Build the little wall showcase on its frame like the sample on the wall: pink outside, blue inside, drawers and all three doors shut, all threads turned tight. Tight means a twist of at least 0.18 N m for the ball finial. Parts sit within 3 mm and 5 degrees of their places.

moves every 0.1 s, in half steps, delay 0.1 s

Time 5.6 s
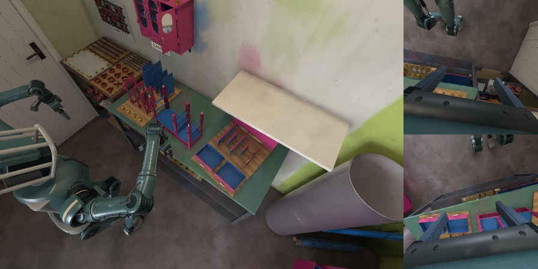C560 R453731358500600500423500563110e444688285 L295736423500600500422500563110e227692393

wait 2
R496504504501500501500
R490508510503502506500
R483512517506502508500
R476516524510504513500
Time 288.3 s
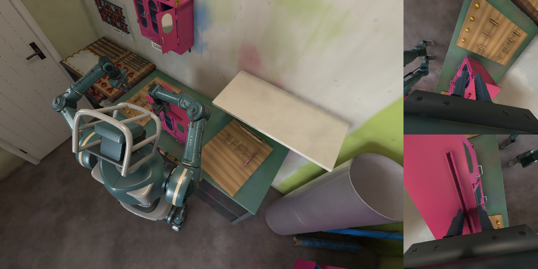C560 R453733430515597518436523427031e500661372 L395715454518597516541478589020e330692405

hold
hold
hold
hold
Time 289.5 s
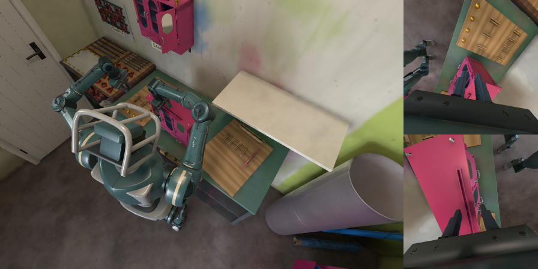C560 R456718421510598516441519421038e505653366 L395715454518597516541478589020e330692405

R572510421489468514500e610510448
R572518421489468514500e606518443
R575518422488468512500e600528440
R576522426487468510500e593536438
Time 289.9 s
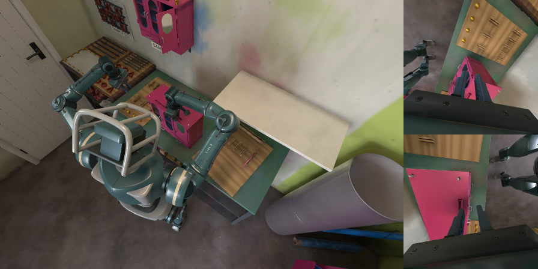C560 R471720405497599510460508409028e529655355 L395714454518597516541478589020e330692405

R579528432487468510500e585542435
R584534438490468507500e574544436
R585540446491470504500e562548439
R587546459493470499500e552546444
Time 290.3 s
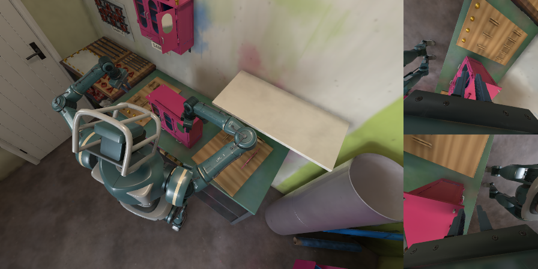C560 R489726390489599501483499401028e547663341 L395714454518597516541478589020e330692405

R589554469494472496500e542544448
R589560478498472495500e534540454
R589564484499474492500e528538459
R588564487499474492500e521534464
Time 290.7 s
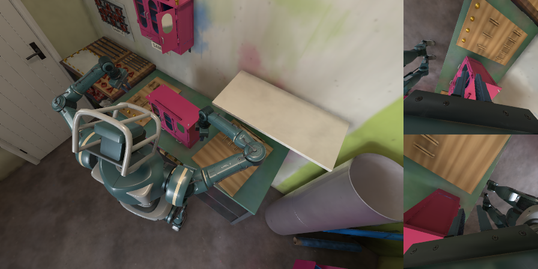C560 R510740383493600495506495400028e558675327 L395714454518597516541478589020e330692405

R589564488499474492500
R588564491500474491500
R588566491500474491500
R587564489500474491500
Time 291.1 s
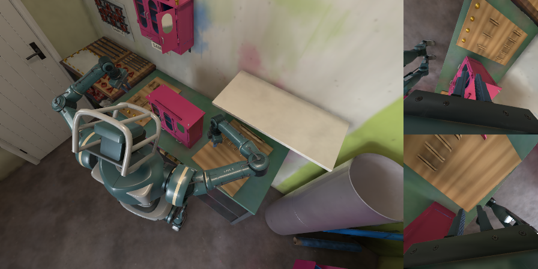C560 R527753381499600494523494403028e561681321 L395715454518597516541478589020e330692405

R589564488500474491500
R588564491500474491500e505520482
R588566491499474492500
R588564491500474491500
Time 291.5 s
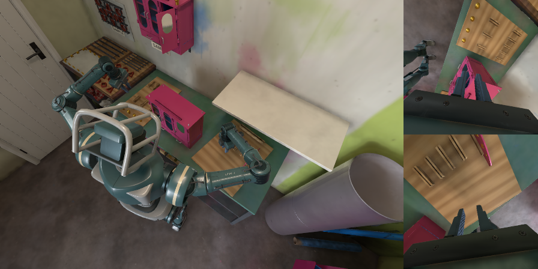C560 R548768379508600494543491410028e564688315 L395714454518597516541478589020e330692405

R588562491500476491500e505536482
R592558494501476493500e503532488
R595554497501476497500
R597540502501476502500
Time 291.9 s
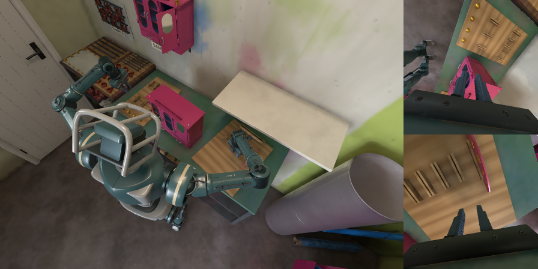C560 R568781377513599496558489419028e564694312 L395715454518597516541478589020e330692405

R600526508503480507500
R599510515503484512500
R597498520503486516500
R574500519502490514500
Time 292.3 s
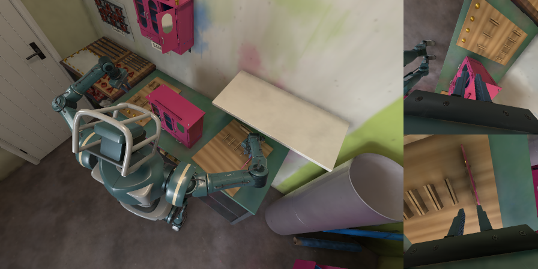C560 R587784379507600498567494426028e564697314 L395714454518597516541478589020e330692405

R542518512501494508500
R517524503
R504514500
hold
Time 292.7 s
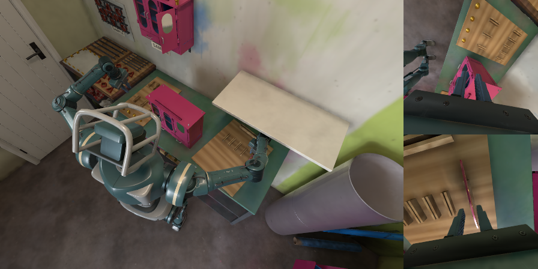C560 R595788381501600498570498429028e563702322 L395715454518597516541478589020e330692405

hold
hold
hold
R504522500503500501500
R504544500e494518516
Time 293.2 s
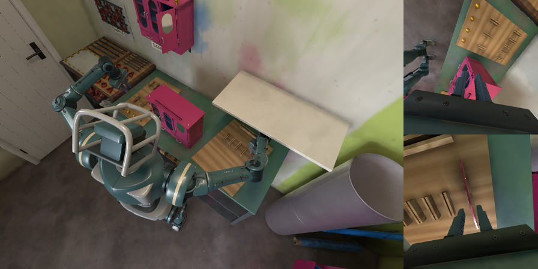C560 R596789381501600499570499429028e563703322 L395715454518597516541478589020e330692405

R502552499
R501542502
R500524500
hold
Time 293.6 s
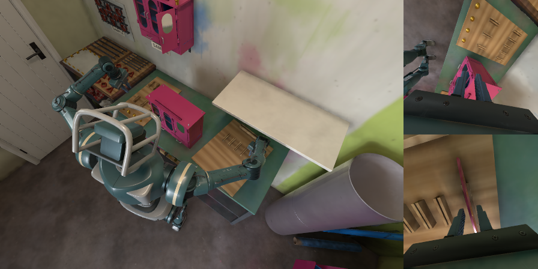C560 R596798381501600500570499429028e561706325 L395715454518597516541478589020e330692405

hold
R500500500500498500472
hold
hold
hold
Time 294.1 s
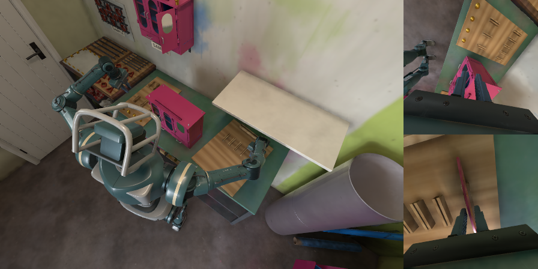C560 R596798381501600500571499430014e561707325 L395715454518597516541478589020e330692405

hold
hold
hold
hold
R500478500
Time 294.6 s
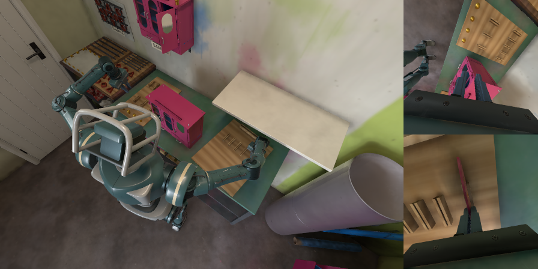C560 R596798381501600500571499430003e561707325 L395715454518597516541478589020e330692405

R497456499500502500500
R476448495504508498500
R446456492505514498500
R420468488507520497500e513462441
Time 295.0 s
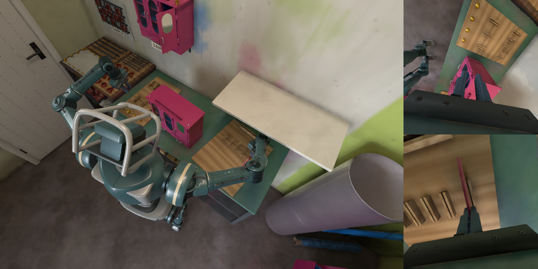C560 R592790381502600501568500427003e563703321 L395715454518597516541478589020e330692405

R402480487507526497500
R394488484507528497500
R392490485509528496500
R394488484509528496500
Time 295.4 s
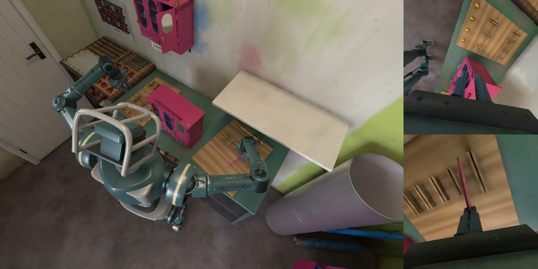C560 R569785377507599508551503414003e565696306 L395715454518597516541478589020e330692405

R394488484509528496500
R394488484509528496500
R394486484509528496500
R398482487507528497500e502498523
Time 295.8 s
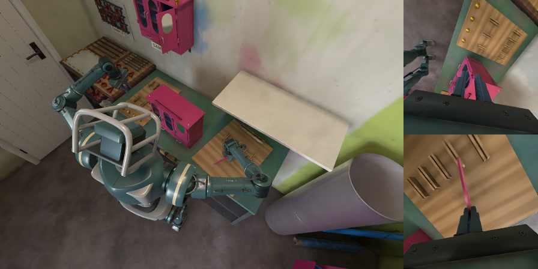C560 R549783374512599513536508407003e565697304 L395715454518597516541478589020e330692405

R397476490505528498500e498494540
R398468493503528501500e496492554
R402458496501528502500
R405450499499528503500
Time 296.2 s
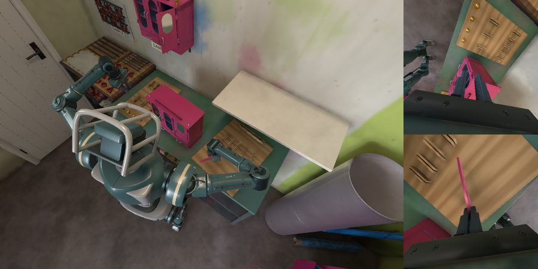C560 R527777372515598514516511402003e565696311 L395714454518597516541478589020e330692405

R409444502497526503500
R413438506496526506500
R414436508494526507500e471466581
R416434509494524507500
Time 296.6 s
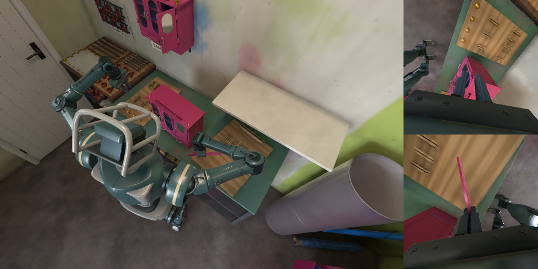C560 R507765373515599509496509401003e561692327 L395715454518597516541478589020e330692405

R417432511494524507500
R417432511494524507500
R417432511494524507500
R416432514494524507500
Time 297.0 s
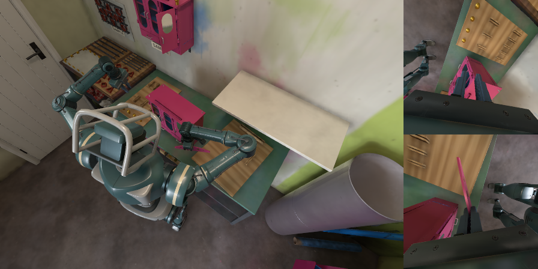C560 R489750375511599502478505402003e553684344 L395715454518597516541478589020e330692405

R419432519495524509500e445456553
R423434533497522508500e443460550
R428436545498522505500e442466546
R438442561498522505500e442472541
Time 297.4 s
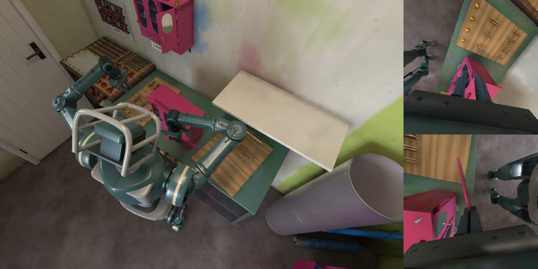C560 R472735381506600498462500408003e541676356 L395714454518597516541478589020e330692405

R449446576500520504500
R461452588502518504500
R468458595503516503500
R474464599505516502500
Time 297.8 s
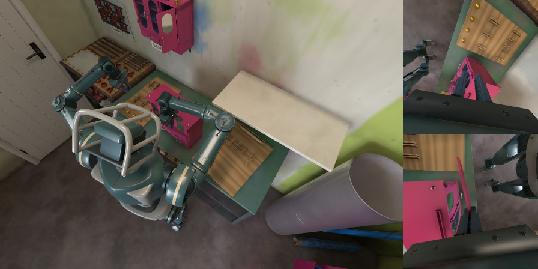C560 R462724398503600496448498414003e528671365 L395715454518597516541478589020e330692405

R477466600505516502500
R479466599505514502500
R479468599505514502500e428490526
R483488589504512500500
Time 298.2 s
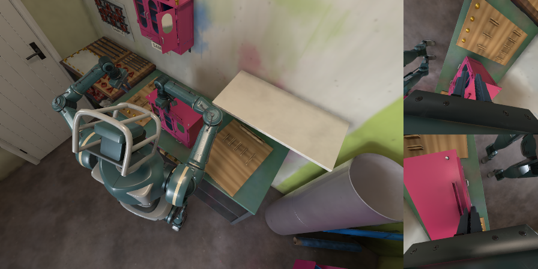C560 R457716419501600499439499421003e515670371 L395715454518597516541478589020e330692405

R486510572504510500500
R493530543
R500538515
R503526501502500499500
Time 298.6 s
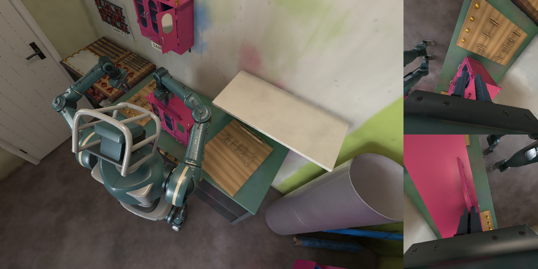C560 R454720431500600501434501425003e504673376 L395715454518597516541478589020e330692405

hold
hold
hold
hold
R502502499
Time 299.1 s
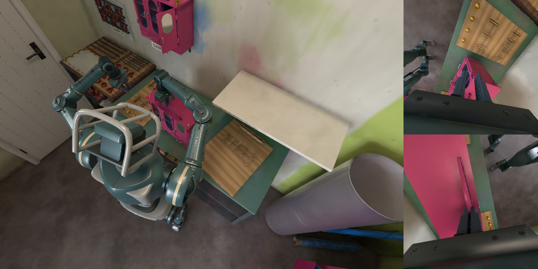C560 R454721431501600501434501425003e505673376 L395715454518597516541478589020e330692405

R504506498503500501500
R504510498
R502512499
R500514500
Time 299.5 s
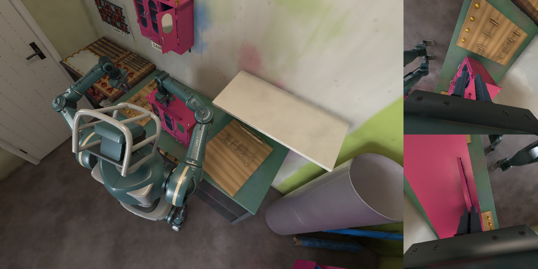C560 R455723431500600502434502425003e506674376 L395715454518597516541478589020e330692405

R500514500
R500510500
hold
hold
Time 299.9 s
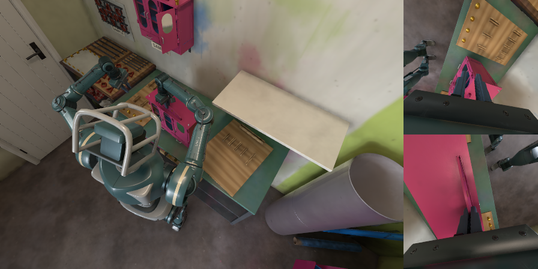C560 R455725431500600502434502425003e506675376 L395715454518597516541478589020e330692405

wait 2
R500502500500500500519 L493516514500494496522
R500498500 L483534532500486491500
R500476500 L474554549499476487500
R504452498e495472494 L470566560499470483500
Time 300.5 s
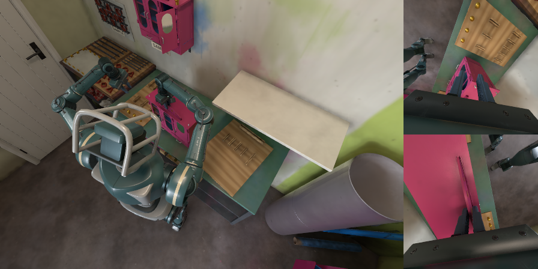C560 R455725431500600502434502425019e506674376 L393719459521596517534477591037e328695403

R523436492502494499500e512462483 L466572561500470480500
R549434482505490496500 L461574559500470480500
R577450472508484494500 L461576555500468480500
R594470464510478493500 L460576549500468480500
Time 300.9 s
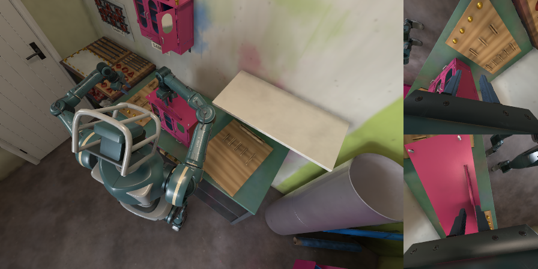C560 R460713429501600504437504422022e510668373 L386733470529593521512475596042e325698400

R602482463511476495500e596490446 L458576543502468479500
R604482462510476493500e591492439 L453576537501468478500
R601482461509478491500e583496436 L451576528499470478500
R601482461509478491500e577502432 L452578524499470478500
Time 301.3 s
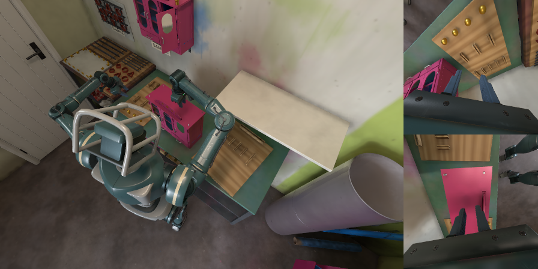C560 R481708421505599513452513413022e530666361 L377750480537588529485475596042e322702397

R604482462509478491500e573506428 L451578522499470478500
R604482462508476490500e566510427 L449576519501470478500
R601482461508478490500e559512425 L450572516501470478500
R601482461508478490500e554516421 L450572511499470478500
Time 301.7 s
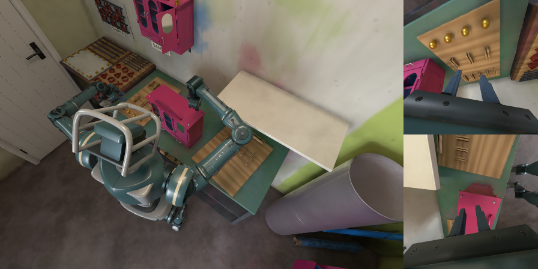C560 R503704413508597521468523408022e546667346 L366767484544582537461480590042e320706394

R601482461508478490500e547516420 L455566507502470479500
R604482462508478490500 L454562501502470479500
R603482460508478488500 L455556494502470479500
R601482461508478488500 L459552488504470479500
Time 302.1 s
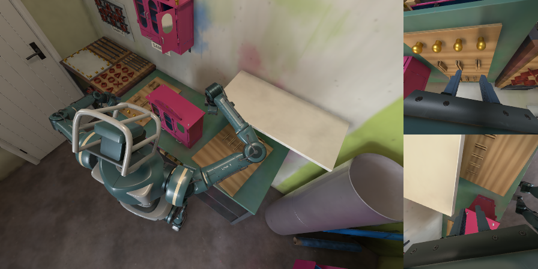C560 R525700404511595529486531406022e557671328 L355782486547574548439488578042e319710391

R599482462508478488500 L463548486504470480500
R594484464508480488500 L467544486503472483500
R573488472504484489500 L487540499501482488500e505538487
R551490481503490492500 L504534514501492493500
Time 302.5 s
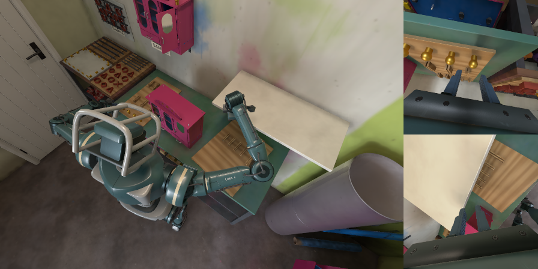C560 R548696395515591538505537407022e563678310 L346793483545566561421497561042e318717387

R527494492503494497500 L508522514
hold
hold
hold
